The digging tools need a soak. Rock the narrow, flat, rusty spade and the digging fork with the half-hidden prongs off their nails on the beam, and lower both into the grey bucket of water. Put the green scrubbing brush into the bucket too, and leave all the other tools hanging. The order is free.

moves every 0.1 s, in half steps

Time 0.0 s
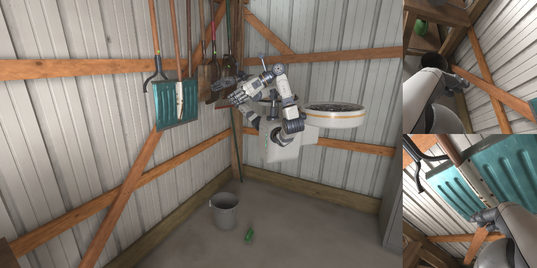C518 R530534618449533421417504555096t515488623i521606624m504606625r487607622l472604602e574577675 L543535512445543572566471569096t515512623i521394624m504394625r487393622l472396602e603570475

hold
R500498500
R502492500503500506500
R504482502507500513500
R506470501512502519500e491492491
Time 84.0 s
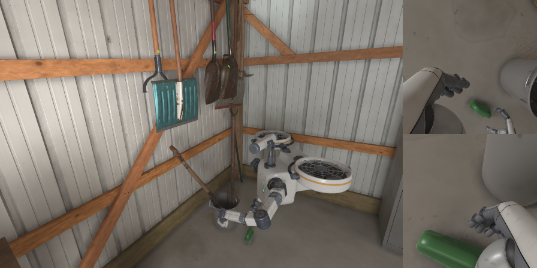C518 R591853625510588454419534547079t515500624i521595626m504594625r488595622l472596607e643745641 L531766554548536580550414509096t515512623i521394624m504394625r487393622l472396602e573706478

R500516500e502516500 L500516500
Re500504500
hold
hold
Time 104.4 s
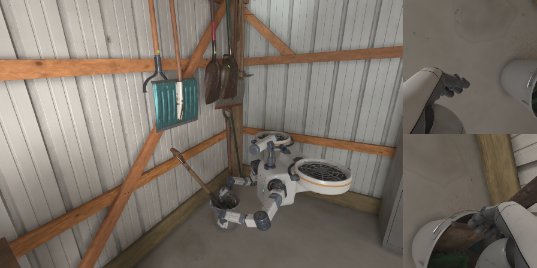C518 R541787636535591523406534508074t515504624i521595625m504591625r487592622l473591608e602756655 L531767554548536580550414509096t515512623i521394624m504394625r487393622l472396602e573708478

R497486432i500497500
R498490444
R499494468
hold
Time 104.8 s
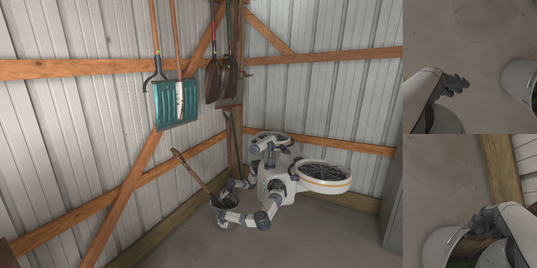C518 R541785624535591524406534509075t515502624i521592625m504592625r487593622l473591609e596759648 L531767554548536580550414509096t515512623i521394624m504394625r487393622l472396602e573708478

hold
hold
hold
hold
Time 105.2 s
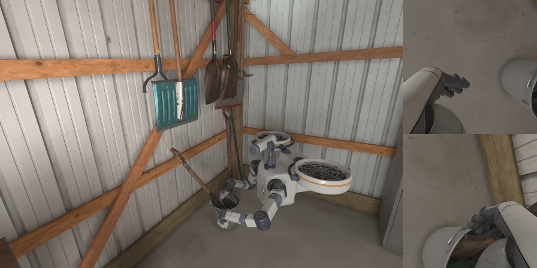C518 R541785624535591523406534508075t515502624i521592625m504592625r487593622l473591609e596759648 L531767554548536580550414509096t515512623i521394624m504394625r487393622l472396602e573708478

hold
hold
hold
hold
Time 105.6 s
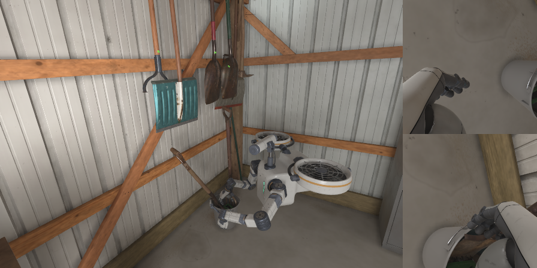C518 R541785624535591523406534508075t515502624i521592625m504592625r487593622l473591609e596759648 L531767554548536580550414509096t515512623i521394624m504394625r487393622l472396602e573708478

done
